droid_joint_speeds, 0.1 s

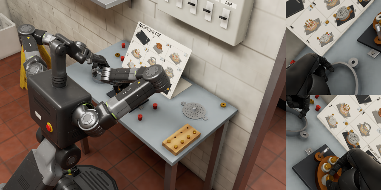R joints 125 18 -109 129 62 -71 104, 395 17 60, 3 1 -100, 96 29 3, 4, tips 15 32 124, 17 57 125, 6 46 63, -10 43 56, -22 42 51. L joints 126 72 -119 135 61 -57 59, 432 234 46, 3 -1 -100, -97 25 -3, 40, tips 15 -9 125, 16 -84 126, 7 -44 74, -10 -40 66, -21 -39 59. Torso joints 185. Base. Camera -430 -1054 1245, 51 54 -67, 73 -68 0

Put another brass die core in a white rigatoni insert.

[-0.05, -0.01, -0.03, 0.00, -0.07, 0.00, 0.03, 1.00, 0.000, 0.000, 0.000, 0.000, 0.000, 0.000, 0.000, 0.000, 0.000, 0.000, 0.000, 0.000, 0.000, 0.000, 0.000, 0.00, 0.00, 0.00, 0.00, 0.00, 0.00, 0.00, 0.58, 0.000, 0.000, 0.000, 0.000, 0.000, 0.000, 0.000, 0.000, 0.000, 0.000, 0.000, 0.000, 0.000, 0.000, 0.000, 0.000, 0.000, 0.000, 0.00]
